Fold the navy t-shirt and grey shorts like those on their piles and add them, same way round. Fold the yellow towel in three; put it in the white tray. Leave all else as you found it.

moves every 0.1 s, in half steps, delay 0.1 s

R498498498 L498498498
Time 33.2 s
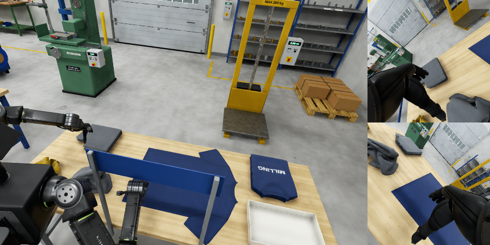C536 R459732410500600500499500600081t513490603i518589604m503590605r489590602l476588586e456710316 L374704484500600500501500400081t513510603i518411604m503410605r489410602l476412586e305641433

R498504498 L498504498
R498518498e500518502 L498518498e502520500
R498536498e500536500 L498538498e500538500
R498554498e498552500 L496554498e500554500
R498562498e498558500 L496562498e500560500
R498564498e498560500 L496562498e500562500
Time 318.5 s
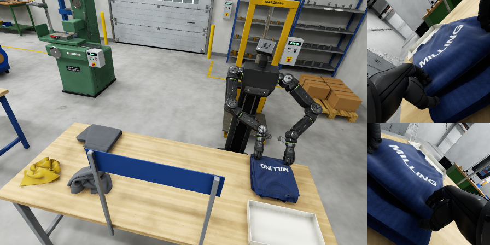C536 R658771528498600491480491403035t512515605i518563605m503563605r489563603l477566592e605702596 L705771517498600491521509597036t513485604i518437605m503437604r489436602l477434592e763699590

L500514504
Rr500501499 Lm500500501
R498514500504500498500
hold
Rr501500500 Li500501500
R498514502t500503500i500498501m500498501r500498501l500499500 Lt500498500i500502500m500502501r500503500l500503500
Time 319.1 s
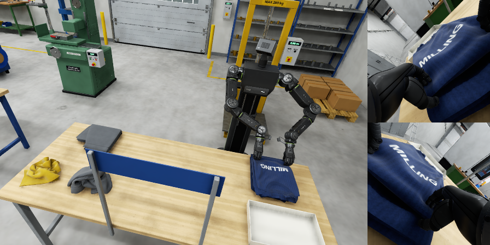C536 R658771528498599490480489403036t512515605i518564605m503564605r489564602l477566592e606703596 L705771517498599490520511597036t513485604i518436605m503436605r489436602l477434592e763700590

R496516502506500499500t500506500i500496501m500496501r500496501l500497500 L500514502506500499500t500495501i500504501m500504501r500505500l500506500
R496516502508500499500r500495500l500497500 L500514502508498497500
R496516504t500505500i500495500m500495500r500495500l500497500 L502514504t500496500i500504500m500504500r500505500l500505500
R497514508t500505500i500494500m500495500r500495500l500496500 L501512508t500494500i500506500m500500501r500505500l500505500
Rt500504500i500494500m501500500r500495500l500496500 Lt500494500r500505500l500505500
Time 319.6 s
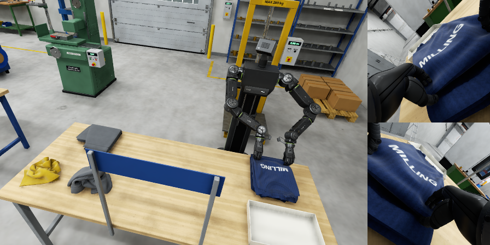C536 R658771527498600491480491402026t513522605i518561606m503561605r489559602l477561592e605703596 L705771517498600491520509598029t513479605i518438605m503438605r489443602l477442592e763700589

Rt500504500i500499500r500494500l500496500 Lt500495500i500501500r500505500l500505500
Rt500504500r500494500l500495500 Lt500494500r500505500l500505500
Rt500505500r500493499l500495500 Lt500494500m500501500r500505500l500505500
Rt500505500m500500501r500495499l500494500 Lt500494500i500502500m500501500r500505500l500505500
Rt500505500r500498499l500494500 Lt500493499i500501500r500505500l500505500
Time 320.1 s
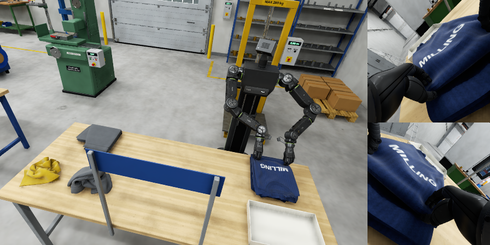C536 R658771528498600491480491402022t513528605i518563606m504563605r489555603l477554592e605703596 L705771518499600491520509598023t513472605i518436606m503436605r489449603l476450592e763700589

Rt500505499l500494500 Lt500493499m500501500r500506500l500505500
Rt500506500l500494500 Lt499493499r501507499l500505500
Rl500494500 Li500501500m501500500r501508499l501505500
Rt500506500i499498500l501494499 Lt499494500r501503499l501505500
Rt500508499l501494499 Lt499493499i500501500
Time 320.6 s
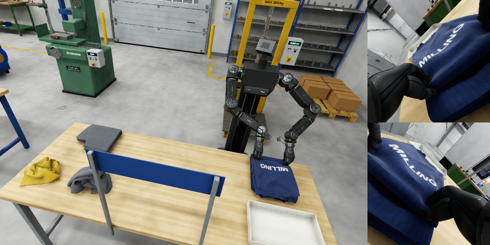C536 R658771528498600491480491402019t513532606i518563606m504563605r489556603l476544592e605703596 L705771518499600491520509598019t513467606i518435605m503435605r489452604l477458592e763700589

Rt500508498i500497499r500500499l499501500 Lt499492499r500498498l499500500
Rt501512495i500492498m500496499l500515500 Lt500488496i500507499m500504500r500491498l499485501
Rt502519493i499487498m500493499r500497499l500514500 Lt501482493i500511498m500506499l500482500
Rt502521492i499486498m500492499r500498499 Lt501480491i500513498m500507499
Lt500485493r500499500
